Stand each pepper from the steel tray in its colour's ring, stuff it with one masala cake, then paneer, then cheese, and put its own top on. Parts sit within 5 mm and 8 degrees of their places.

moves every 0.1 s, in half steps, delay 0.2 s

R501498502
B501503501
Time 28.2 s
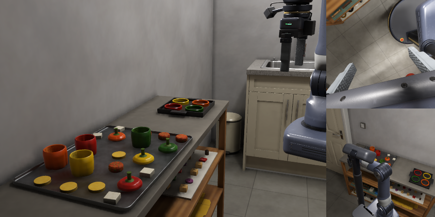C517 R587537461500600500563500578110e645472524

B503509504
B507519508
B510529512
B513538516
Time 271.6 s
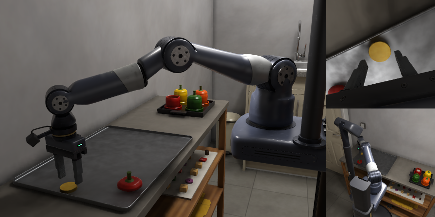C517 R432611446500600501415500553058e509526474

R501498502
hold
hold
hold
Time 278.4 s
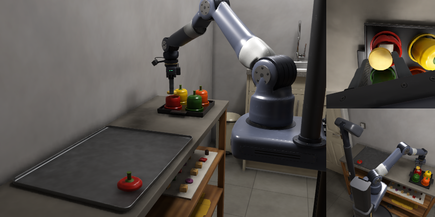C517 R510592630500600500504500600046e551494567

hold
R501498497
hold
hold
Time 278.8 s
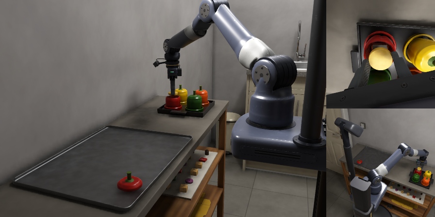C517 R511594632500600500504500600046e551495569

R501500497
R499500496
hold
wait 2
R502506499
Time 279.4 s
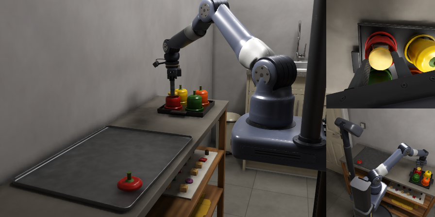C517 R511594632500600500504500600046e551495568

R502514499
R504516499
R504514499500502500510
R502508499
hold
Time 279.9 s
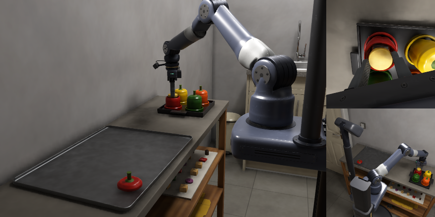C517 R511597632500600500504500600046e551496569

hold
hold
hold
R502480496
R499462488500500500476
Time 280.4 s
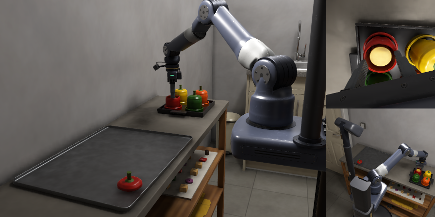C517 R511598632501600500505500600056e551497569

R493462457
R487472422501502502500
R484480400501504502500
R482488394500504500500
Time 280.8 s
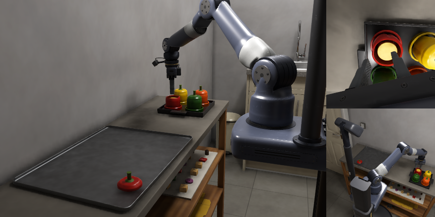C517 R510592626500600500505500600039e551492566

R481494392499504498500
R482494394497506499500
R483496396498506501500
R483498396500506500500
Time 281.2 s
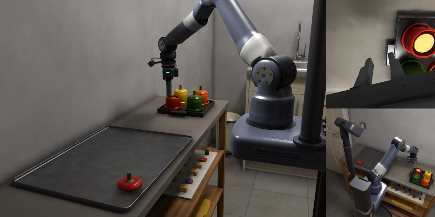C517 R505589603500600501508499600032e551481553

R481498395500506500500
R481500395500506500500
R482500397498506501500
R483500396498506501500
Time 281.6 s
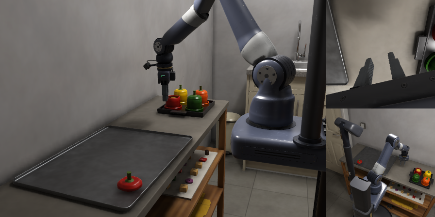C517 R501589579500600501513499599032e550474540

R482502394500506500500
R482504397500506500500
R482504394497506499500
R482502394497506499500
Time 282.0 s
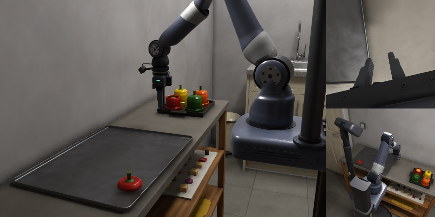C517 R496590557500600501518499598032e550470529

R482502397498506501500
R481504395498508501500
R481506395500508500500
R482506394500506500500
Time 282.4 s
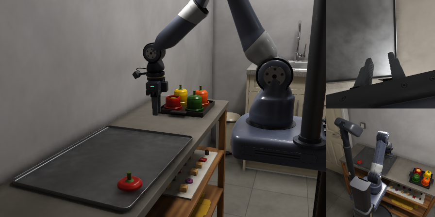C517 R492590534500600500523500597032e548469519

R482506394498506501500
R482506397498506501500
R481508400498506501500
R481508395498506501500
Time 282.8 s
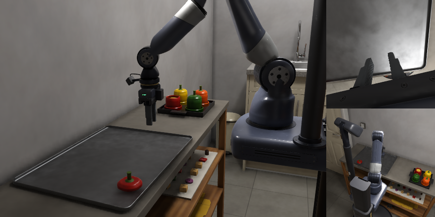C517 R488592510500600501528499596032e545470509

R481508395500506500500
R480508398500506500500
R482510397497506499500
R482510397498506501500
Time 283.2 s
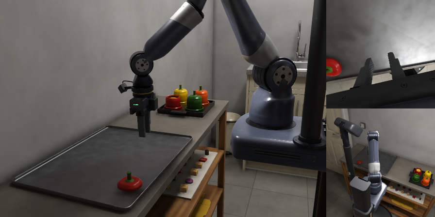C517 R483594487500600501532499595032e541473498

R481512400498504501500
R483514398498504501500
R483516403498504501500
R485518412500504500500
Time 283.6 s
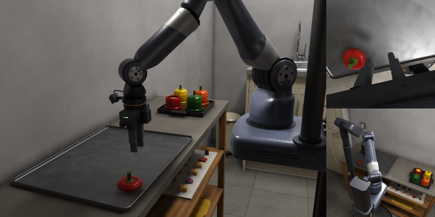C517 R478597464500600501536499593032e537478486

R487522434
R492520460
R498510482
hold
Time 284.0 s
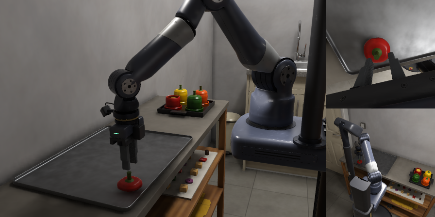C517 R475602447500600501538499592032e533486476

hold
hold
hold
hold
R502500503
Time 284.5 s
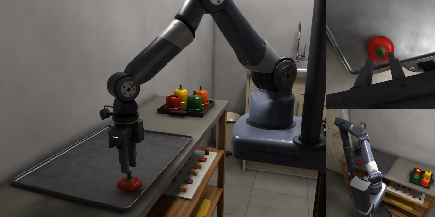C517 R475602446500600501538499592032e532487474

R503500505
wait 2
R501498502
hold
R501504502
R500514500
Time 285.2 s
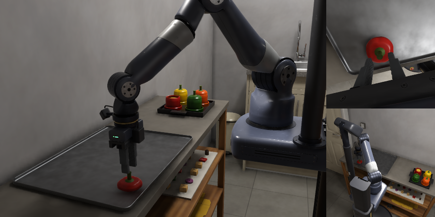C517 R475603446500600501538499593032e532487474

R499520498
R500522500
R501516502
R501508502
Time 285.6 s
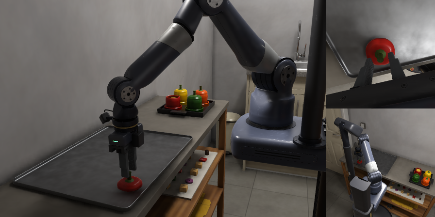C517 R475606446500600501538499593032e530489474

hold
hold
R503498501500500500477
hold
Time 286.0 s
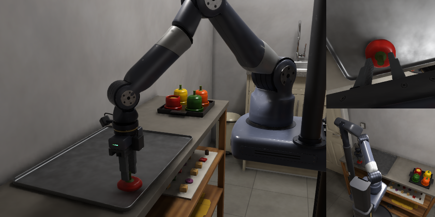C517 R474608446500600501538499593032e529490473

hold
hold
hold
hold
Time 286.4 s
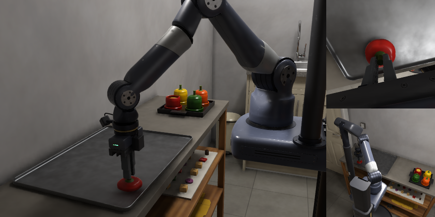C517 R475608446500600501538499593012e529490473

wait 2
R501478502
R502456506
R507440529
R514436558
R517444583
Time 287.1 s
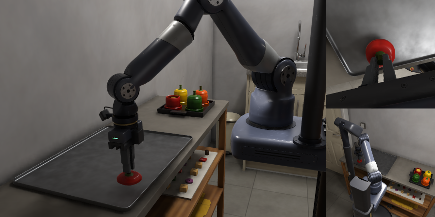C517 R475602447500600501538499593012e531488474

R519456598500498500500
R521468604
R522474605500498500500
R523478607500498500500
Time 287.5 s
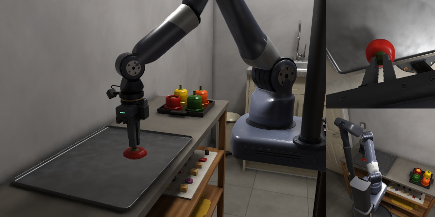C517 R478591465500600500537500593012e538477485

R523480607500498500500
R522482605500498500500
R522484608500496500500
R520486607
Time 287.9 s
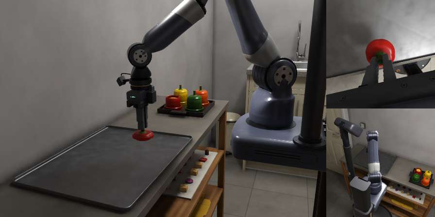C517 R483586488500600500536500593012e544470497

R523486610502498499500
R523488607502498499500
R520488607500496500500
R520490607
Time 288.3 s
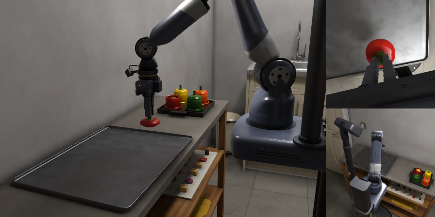C517 R488583512500600500534500594012e550467507

R522492608503498501500
R523492610503498501500
R522492608502496499500
R522492608
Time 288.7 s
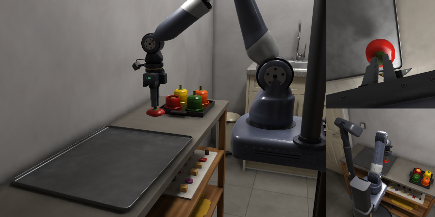C517 R492582535500600500532500595012e553466516

R522494608500498500500
R520494607500498500500
R520494607501496502500
R522496608
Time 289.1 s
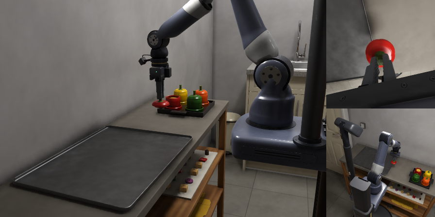C517 R497580559500600499530501595012e554467526

R523496610502498499500
R522498608502498499500
R520498607
R522500605500498500500
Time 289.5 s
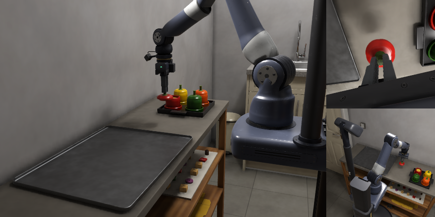C517 R502580583500600500528500596012e554471537

R520500607
R520502607503498501500
R522504605503498501500
R521506604500498500500
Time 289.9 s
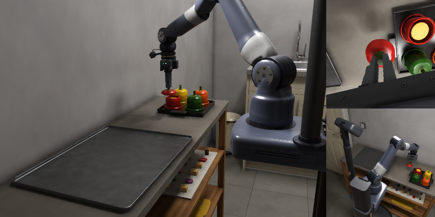C517 R506580607500600499526501596012e554477549

R517510594500498500500
R515516569
R511518541
R505510518
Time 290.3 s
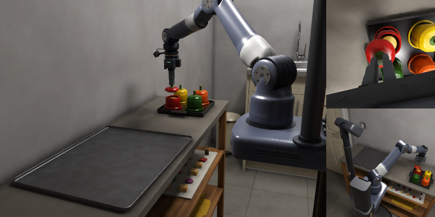C517 R510582628500600499525501597012e553488562

hold
hold
hold
hold
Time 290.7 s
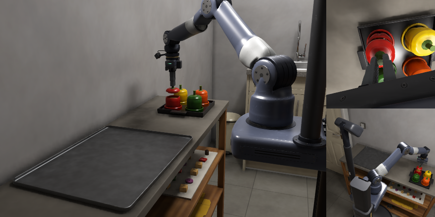C517 R511584632500600500525500597012e553492566

R501498497
R499498496
hold
hold
hold
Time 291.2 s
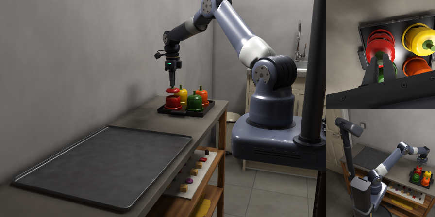C517 R511584632500600500525500597012e553491566

R502510499
R502522499
R502526499
R503524501
R503522501
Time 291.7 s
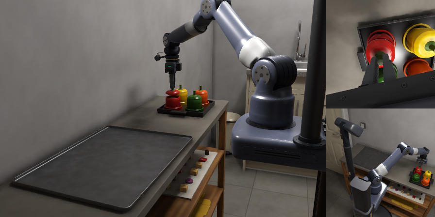C517 R511588632500600500525500597012e552492567

R502516499500500500516
R501508497
hold
hold
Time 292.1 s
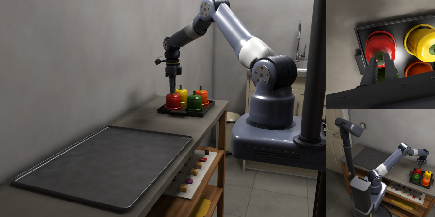C517 R511592632500600500525500597020e552494568

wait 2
R502484499
R503466498
R506444494
R508428487500500500540
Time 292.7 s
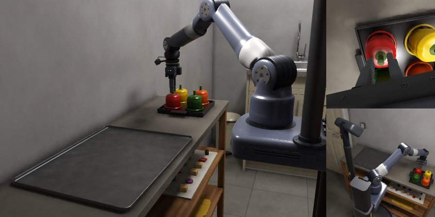C517 R511591632500600500525500597028e552494568

R523430466500500500540
R537440444500500500540
R544452432500500500540
R543462435500500500540
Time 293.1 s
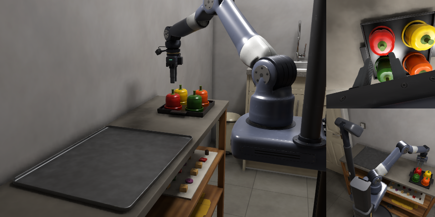C517 R513578629500600500525500597039e555486562

R535474448500500500533
R523484466
R512492482
hold
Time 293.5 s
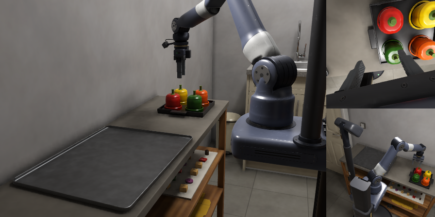C517 R522569616500600501525500597075e563474551

hold
hold
hold
hold
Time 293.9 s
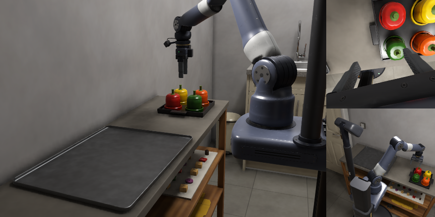C517 R523568613500600500525500597090e564472549

hold
R500500500
hold
hold
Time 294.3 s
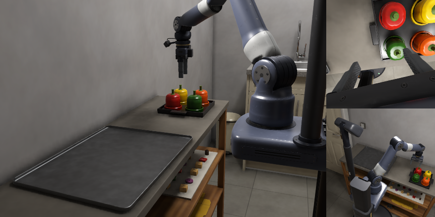C517 R523568613500600500525500597090e564472549

R502498499
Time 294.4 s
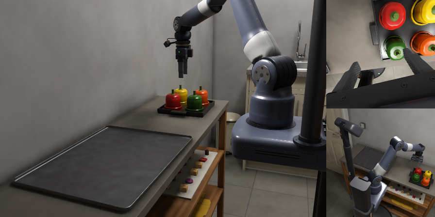C517 R523568614500600500525500597090e564472549

done
